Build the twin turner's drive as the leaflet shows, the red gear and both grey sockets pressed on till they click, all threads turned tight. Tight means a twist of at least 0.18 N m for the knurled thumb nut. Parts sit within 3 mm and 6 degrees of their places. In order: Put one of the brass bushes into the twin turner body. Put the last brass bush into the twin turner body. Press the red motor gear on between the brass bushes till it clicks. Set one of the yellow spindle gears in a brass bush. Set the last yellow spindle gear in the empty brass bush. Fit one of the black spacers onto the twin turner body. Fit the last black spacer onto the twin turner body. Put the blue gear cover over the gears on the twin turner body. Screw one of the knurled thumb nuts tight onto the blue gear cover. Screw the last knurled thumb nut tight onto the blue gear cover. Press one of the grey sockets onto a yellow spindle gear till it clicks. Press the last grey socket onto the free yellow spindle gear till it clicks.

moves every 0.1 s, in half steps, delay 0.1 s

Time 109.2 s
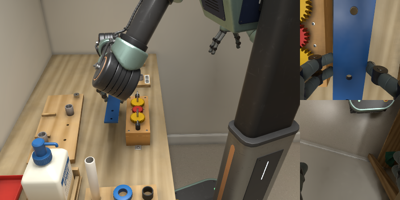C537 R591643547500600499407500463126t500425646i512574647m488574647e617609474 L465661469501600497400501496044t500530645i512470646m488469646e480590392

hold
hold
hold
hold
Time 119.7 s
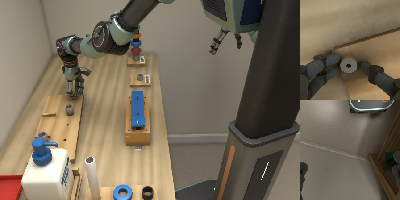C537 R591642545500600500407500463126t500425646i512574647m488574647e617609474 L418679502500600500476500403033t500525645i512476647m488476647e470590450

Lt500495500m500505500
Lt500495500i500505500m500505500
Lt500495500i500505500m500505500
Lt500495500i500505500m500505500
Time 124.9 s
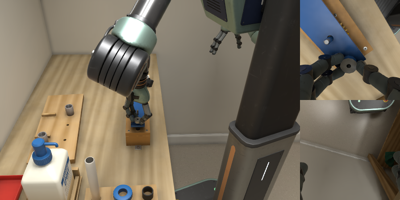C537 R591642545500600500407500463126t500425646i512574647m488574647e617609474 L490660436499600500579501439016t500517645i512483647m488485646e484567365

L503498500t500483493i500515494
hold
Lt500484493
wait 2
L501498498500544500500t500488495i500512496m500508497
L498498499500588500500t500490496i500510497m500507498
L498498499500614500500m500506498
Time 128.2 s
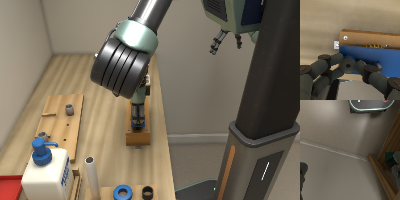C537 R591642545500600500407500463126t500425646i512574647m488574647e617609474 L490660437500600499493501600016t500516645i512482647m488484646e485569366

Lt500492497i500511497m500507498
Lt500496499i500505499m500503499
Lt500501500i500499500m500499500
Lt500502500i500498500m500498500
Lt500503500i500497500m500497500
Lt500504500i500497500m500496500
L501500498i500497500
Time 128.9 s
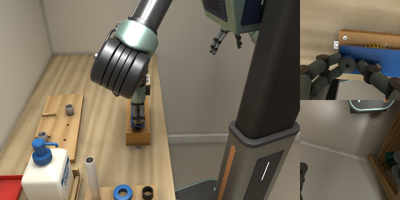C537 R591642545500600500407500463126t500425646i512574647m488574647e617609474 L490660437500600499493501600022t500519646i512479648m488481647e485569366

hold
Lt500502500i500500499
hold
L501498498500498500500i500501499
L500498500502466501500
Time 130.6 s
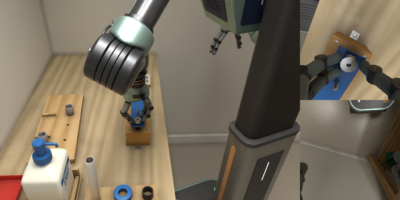C537 R591642545500600500407500463126t500425646i512574647m488574647e617609474 L489660437500600500423500436027t500523646i512478646m488479647e483567366

L504498498500382500500
L504498498500380500500
L503498500502380501500
L503498500502378501500
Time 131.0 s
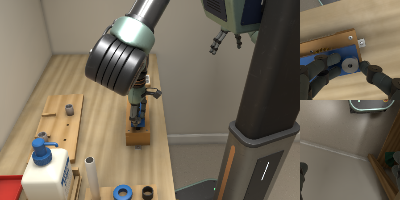C537 R591642545500600500407500463126t500425646i512574647m488574647e617609474 L490660437500600500485500401027t500523646i512478646m488479647e483567366

L503498500501380498500
L503498500501380498500
L503500500500382500500
L504500501500380500500
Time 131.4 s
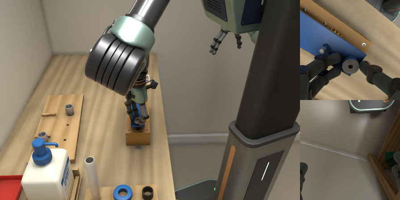C537 R591642545500600500407500463126t500425646i512574647m488574647e617609474 L490660437500600500571500429028t500523646i512478646m488479647e484567365

L503498500500378500500
L502498501500380500500
L502498501500382500500
L502498501500378500500
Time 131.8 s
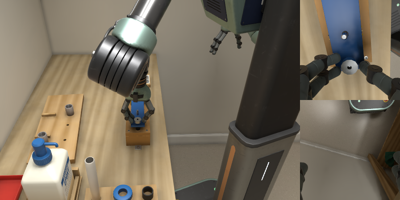C537 R592642545500600500407500463126t500425646i512574647m488574647e617609474 L490660437500600500600500495028t500523646i512478646m488479647e484568365

L500498500502378501500
L500498500502380501500
L500498500500380500500
L502498501500404500500
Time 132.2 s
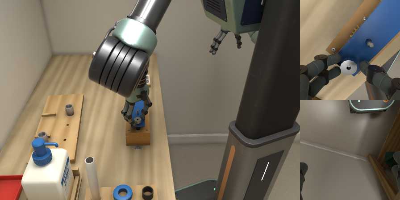C537 R591642545500600500407500463126t500425646i512574647m488574647e617609474 L490660437500600500571500571028t500523646i512478646m488479647e485568365

L502500501500450500500
hold
L501498498
hold
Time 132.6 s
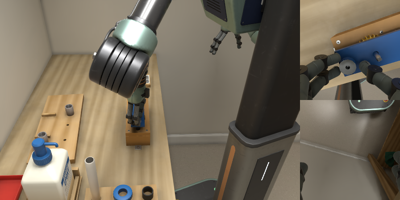C537 R591642545500600500407500463126t500425646i512574647m488574647e617609474 L490660437500600500534500594028t500523646i512478646m488479647e485568366

hold
Lt500494500i500505500m500505500
hold
Lm500505500
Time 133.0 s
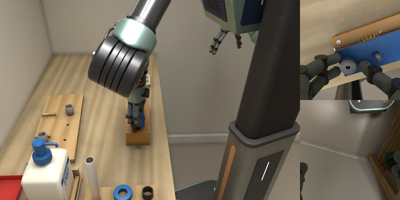C537 R591642545500600500407500463126t500425646i512574647m488574647e617609474 L490660437500600500534500594024t500520646i512480646m488480647e484568366

Lt500494500i500505500m500500499
Lt500499499i500505500
hold
Lt500496498i500502499m500505499
Lt500491497i500504498m500508498
Lt500490497i500505498m500508498
Li500505498
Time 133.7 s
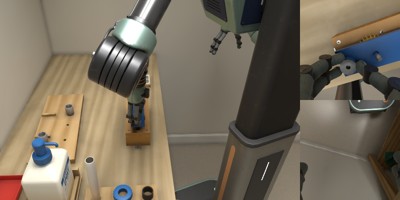C537 R591642545500600500407500463126t500425646i512574647m488574647e617609474 L490660437500600500534500594017t500516645i512484647m488481646e484568366

L503498500500524500500
L503498500500568500500t500492497
L503498500500604500500
L501498498502620501500
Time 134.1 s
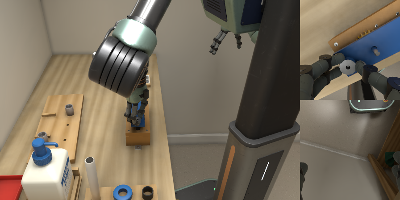C537 R591642545500600500407500463126t500425646i512574647m488574647e617609474 L490660437500600500560500580016t500516645i512484646m488481646e485568366

L501498498502620501500
L501498498500618500500
L500498497499620502500t500490497i500506498m500508498
L500498497499622502500t500489496i500507498m500509498
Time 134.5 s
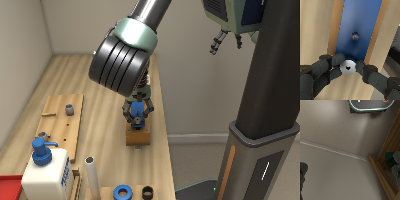C537 R592642545500600500407500463126t500425646i512574647m488574647e617609474 L490660437500600501600500510016t500516645i512484646m488481646e485568365

L498498499499620502500
L498500499500618500500t500488495
L498500499500620500500
L496498499500622500500
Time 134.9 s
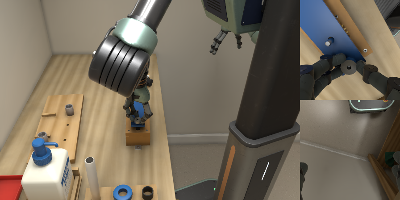C537 R592642545500600500407500463126t500425646i512574647m488574647e617609474 L490660436500600500574500433016t500517646i512485646m488482647e485567365

L497498500499620502500
L496500502500620503500
L496500502502620501500
L496498502500620500500
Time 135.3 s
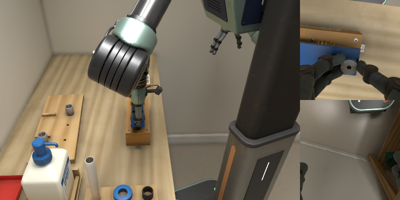C537 R592642545500600500407500463126t500425646i512574647m488574647e617609474 L490660436500600500489500401016t500517646i512486646m488483647e484567365

L496498505500620500500
L496498505500620500500
L498498506502622501500
L498500506502620501500
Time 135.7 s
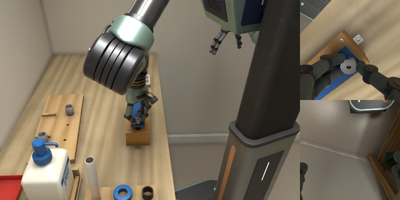C537 R592642545500600500407500463126t500425646i512574647m488574647e617609474 L490660436500600500425500433016t500517646i512485646m488482647e482566366

L499498507500620503500
L499498507499620502500
L501498508500620500500
L502498507500620500500
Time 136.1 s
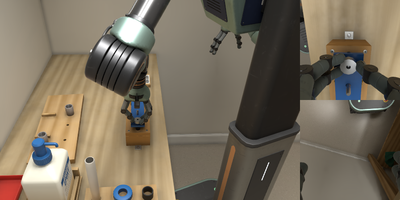C537 R591642545500600500407500463126t500425646i512574647m488574647e617609474 L489660436500600500402500521016t500516645i512485646m488482647e483567366

L502498507500620500500
L503498505500620500500
L505498504502618501500
L505498504502620501500
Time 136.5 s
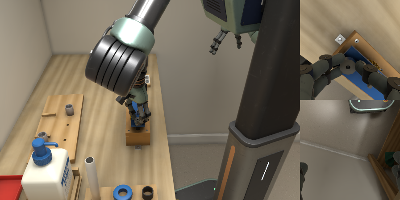C537 R591642545500600500407500463126t500425646i512574647m488574647e617609474 L489660437500600500450500586016t500516645i512484646m488481647e483567366

L505498504500596500500
L503498503500550500500
hold
hold
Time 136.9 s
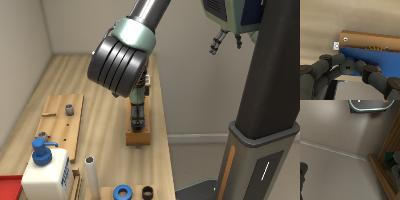C537 R591642545500600500407500463126t500425646i512574647m488574647e617609474 L489660437500600500491500600016t500516645i512484646m488481647e484568366

Lt500492498i500506498m500507498
Lt500497499i500502499m500503499
Lt500501500i500499500m500499500
Lt500502500i500498500m500498500
Lt500504500i500497500m500497500
Lt500504500i500496500m500496500
hold
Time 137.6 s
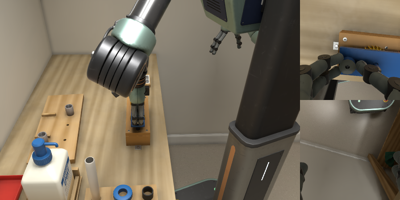C537 R591642545500600500407500463126t500425646i512574647m488574647e617609474 L489660437500600500491500600022t500519646i512481647m488478647e484568366

Lm500498500
Lt500502500m500501500
hold
L501500498500492500500t500502500
L501500498500454500500m500502500
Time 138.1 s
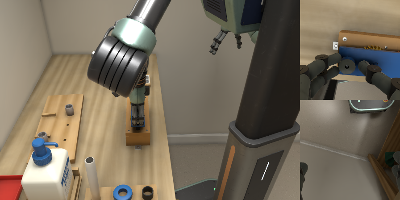C537 R591642545500600500407500463126t500425646i512574647m488574647e617609474 L489660437500600500491499600027t500522646i512479647m488477647e484568366

L501498498500412500500
L501498498500388500500
L501498496500382500500
L501500496500380500500
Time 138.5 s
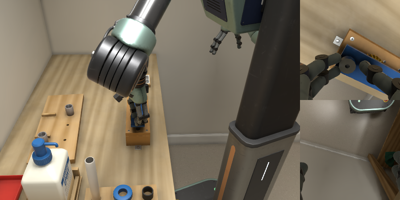C537 R591642545500600500407500463126t500425646i512574647m488574647e617609474 L489660437500600500435500576027t500523646i512479647m488478647e484568366

L501498498500382500500
L501498498501380498500
L501498498503380500500
L503500497500382500500
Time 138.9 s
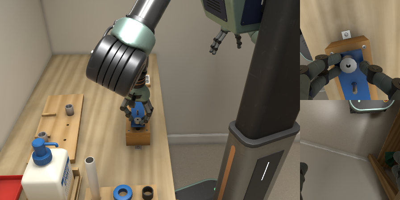C537 R591642545500600500407500463126t500425646i512574647m488574647e617609474 L489660437500600500401500512027t500523646i512479647m488478647e483567366

L503498497500382500500
L504498498500380500500
L504498498500382500500
L503498500500378500500
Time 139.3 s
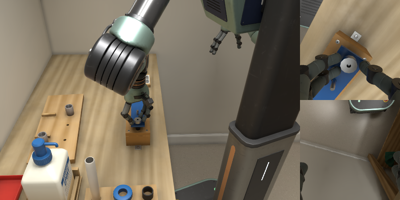C537 R591642545500600500407500463126t500425646i512574647m488574647e617609474 L490660436500600500431500427027t500523646i512479647m488478647e484567365

L501498498500382500500
L503498500501382498500
L503500500503378500500
L503500500500380500500
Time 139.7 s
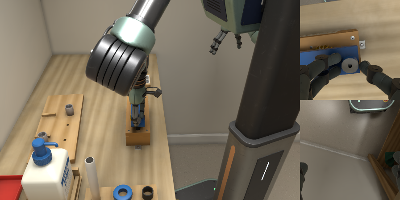C537 R591642545500600500407500463126t500425646i512574647m488574647e617609474 L490660436500600500507500400027t500523646i512479647m488478647e483567365

L504498498500380500500
L504498501500380500500
L503498500500382500500
L502498501500380500500
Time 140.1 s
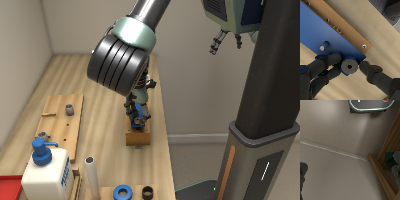C537 R591642545500600500407500463126t500425646i512574647m488574647e617609474 L490660437500600500579500439027t500523646i512479647m488478647e485568365

L502498501500380500500
L502498501502380501500
L502498501502380501500
L502498501500382500500
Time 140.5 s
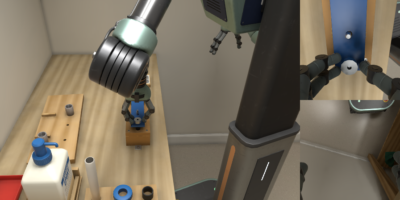C537 R591642545500600500407500463126t500425646i512574647m488574647e617609474 L490660437500600500600500508027t500523646i512479647m488478647e485568365

L502500501501380498500
L500500500500382500500
L500498500500386500500
L500498500500428500500
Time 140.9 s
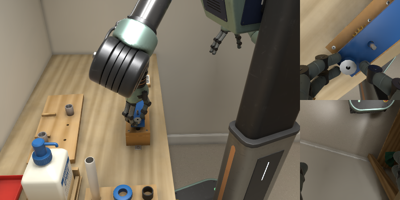C537 R591642545500600500407500463126t500425646i512574647m488574647e617609474 L490661437500600500553500585027t500523646i512479647m488478647e485568366

L501498498502470501500
hold
L503498500500500500500
hold
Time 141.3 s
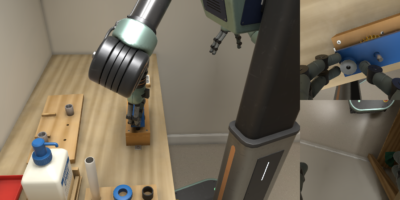C537 R591642545500600500407500463126t500425646i512574647m488574647e617609474 L490660437499600501532500595027t500523646i512479647m488478647e485568365

hold
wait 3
L502498501
hold
hold
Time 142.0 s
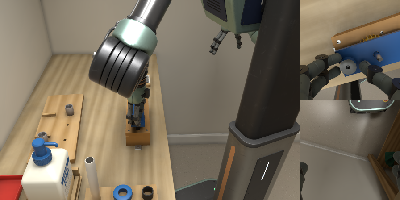C537 R591642545500600500407500463126t500425646i512574647m488574647e617609474 L490660437500600500533500595027t500523646i512479647m488478647e485568366

hold
Lt500494500i500505500m500506500
hold
Li500505500m500507499
Lt500494500i500502500m500501499
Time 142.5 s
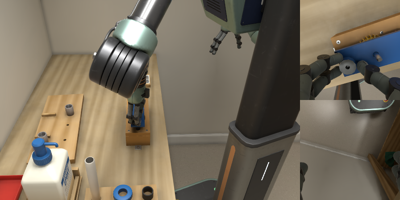C537 R591642545500600500407500463126t500425646i512574647m488574647e617609474 L490660437500600500533500595020t500518646i512482647m488481648e485568366

Lt500498499i500502499m500504498
Lt500494497i500505498m500507497
Lt500491496i500508497m500511497
Lt500489496i500509497m500512497
L503498500500524500500t500490496
L503498500500570500500
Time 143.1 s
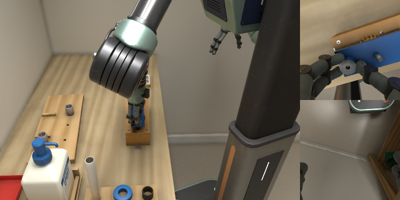C537 R591642545500600500407500463126t500425646i512574647m488574647e617609474 L490661437500600500533500594016t500516645i512484646m488482647e485568366

L503498500500604500500
L503498500500618500500i500507498
L501498498500618500500
L501498498502622501500
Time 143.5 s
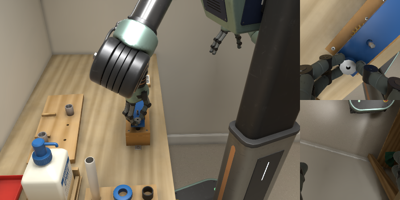C537 R592642545500600500407500463126t500425646i512574647m488574647e617609474 L490661437500600500581500559015t500516645i512485646m488483647e485568365

L500498500502618501500
L500498500499618502500
L498498499499620502500
L498498499500620500500i500504499m500508497
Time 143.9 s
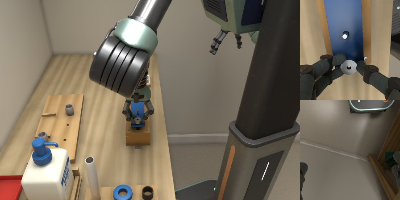C537 R592642545500600500407500463126t500425646i512574647m488574647e617609474 L490661437500600500595500468015t500517645i512486646m488484647e485568365

L498498499500618500500
L497498500499618502500
L497498500499620502500
L496500502500622500500
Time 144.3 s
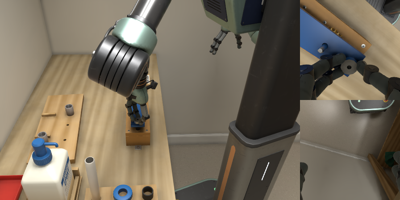C537 R592642545500600500407500463126t500425646i512574647m488574647e617609474 L490661436500600500541500409016t500518645i512486646m488485647e485568365

L496500502500620500500
L496498502502622501500
L497498503502618501500
L496498505500620500500
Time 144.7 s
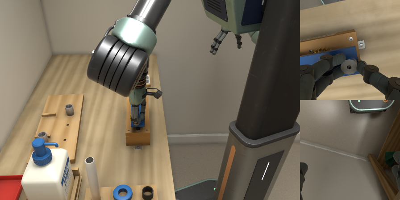C537 R592642545500600500407500463126t500425646i512574647m488574647e617609474 L490661436500600500470500405015t500517645i512485646m488485647e484567365

L498498506499620502500
L498498506500620503500
L499498504502620501500
L500498506500620500500
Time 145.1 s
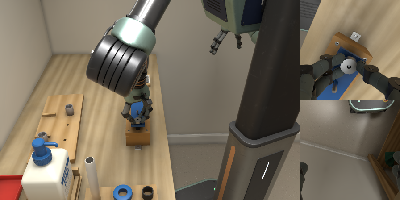C537 R592642545500600500407500463126t500425646i512574647m488574647e617609474 L489661436500600500405500470015t500517645i512485647m488484647e483567365

L500498506500618500500i500506497
L500498506500616500500
L502498504500620500500
L503498505502620501500
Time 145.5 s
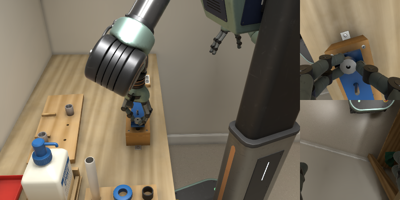C537 R591642545500600500407500463126t500425646i512574647m488574647e617609474 L489661437500600500413500550015t500516645i512484646m488484647e483567366

L503498505502620501500
L503498503500618503500
L503498503499596502500
L502498501500548500500
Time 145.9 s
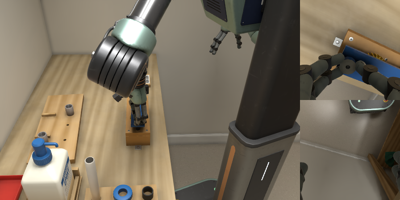C537 R591642545500600500407500463126t500425646i512574647m488574647e617609474 L489661437500600500478499597015t500516645i512484646m488483647e485568366

L502498501
hold
L502498501500500500500
hold
